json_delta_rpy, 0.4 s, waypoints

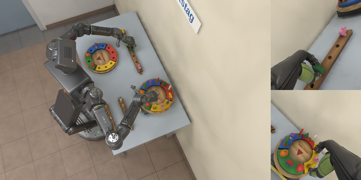R 352 -431 234, 5 -1 -100, 99 -15 5, 60, tips 15 9 125, 24 84 126, 6 84 125, -10 40 66, -21 39 60. L 593 58 54, 4 -4 -100, -71 71 -6, 17, tips 15 -30 124, 23 -62 126, 6 -62 126, -10 -40 62, -21 -40 55. Base. Camera -72 -722 1712, 24 26 -93, 74 -67 1

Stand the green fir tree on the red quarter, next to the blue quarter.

{"right": {"position": {"x": 0.0, "y": 0.3, "z": 0.1}, "grip": 0.63, "thumb": {"thumb_x": 0.0, "thumb_y": 0.1, "thumb_z": 0.0}, "index": {"index_x": 0.0, "index_y": 0.2, "index_z": 0.0}, "middle": {"middle_x": 0.0, "middle_y": 0.7, "middle_z": 0.1}, "ring": {"ring_x": -0.1, "ring_y": 0.1, "ring_z": -1.6}, "little": {"little_x": 0.3, "little_y": -0.1, "little_z": 0.0}}, "left": {"position": {"x": -0.1, "y": -0.3, "z": 4.9}, "rotation": {"roll": 0.3, "pitch": 0.5, "yaw": 0.5}, "grip": 0.03, "thumb": {"thumb_x": 1.0, "thumb_y": -7.9, "thumb_z": -2.2}, "index": {"index_x": -0.8, "index_y": 4.9, "index_z": -1.3}, "middle": {"middle_x": -0.3, "middle_y": 4.7, "middle_z": -1.3}, "ring": {"ring_x": 0.1, "ring_y": -0.8, "ring_z": -4.3}, "little": {"little_x": -0.3, "little_y": -0.7, "little_z": -3.0}}, "base": {"forward": -0.3, "left": -0.4, "turn_left": 0.0}}
